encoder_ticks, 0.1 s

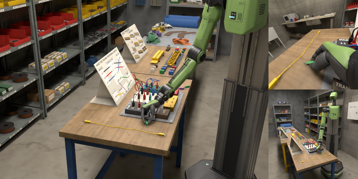R joints 7 8 47 0 68, 529 -232 815, 52 45 -73, 65 -76 -1, 0, tips 15 37 124, 19 59 126, 7 43 68, -10 41 60. Torso joints 923. Base. Camera 1621 854 1676, -62 -68 -40, -74 67 1
2127,2140,2582,2047,2821,0,15,37,124,19,59,126,7,43,68,-10,41,60,923,0,0,2048

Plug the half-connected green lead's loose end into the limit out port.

2114,2143,2619,2025,2825,0,18,47,121,18,48,122,7,43,66,-10,42,57,923,0,0,2048
